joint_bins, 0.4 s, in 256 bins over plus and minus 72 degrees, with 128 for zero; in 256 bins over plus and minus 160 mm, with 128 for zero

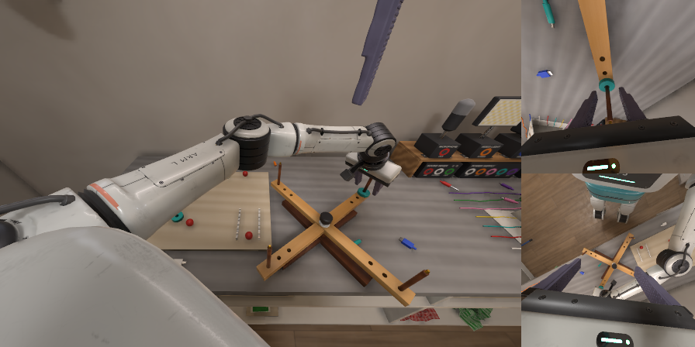R joints 149 1 -110 62 150 -105 58, 372 7 474, 0 0 -100, 0 100 0, 128. L joints 87 4 -95 49 76 -58 32, 706 1 106, 48 -16 -87, 32 95 0, 52. Torso joints 349. Base. Head 36 40. Camera 139 49 528, 62 44 -64, 58 -81 0

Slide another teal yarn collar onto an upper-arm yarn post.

128 128 128 127 128 127 128 255 142 131 132 129 140 114 122 104 127 128 128 128 128 128
